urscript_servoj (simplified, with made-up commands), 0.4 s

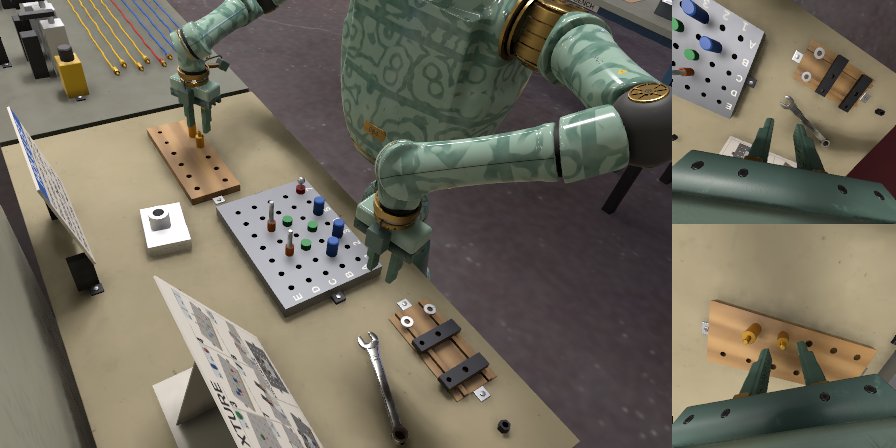R joints -1 57 -13 111 88 -107 39, 325 -403 947, 0 0 -100, -34 94 -1, 36. L joints 106 50 -127 116 -114 74 -133, 386 254 1049, -1 1 -100, -8 100 1, 28. Torso joints 475. Base. Camera 871 563 1681, -54 -47 -69, -72 68 10
right: servoj([-0.0192, 0.9973, -0.2196, 1.9417, 1.5283, -1.8718, 0.6778])
right: rq_move(171)
left: servoj([1.8583, 0.8812, -2.2234, 2.0244, -1.9815, 1.2973, -2.3248])
left: rq_move(189)
set_torso([0.475])
set_base([0.000, 0.000, 0.0000])

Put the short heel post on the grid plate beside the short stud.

right: servoj([-0.0276, 0.9775, -0.2212, 1.9102, 1.4939, -1.8441, 0.6400])
set_base([0.000, 0.000, -0.0002])
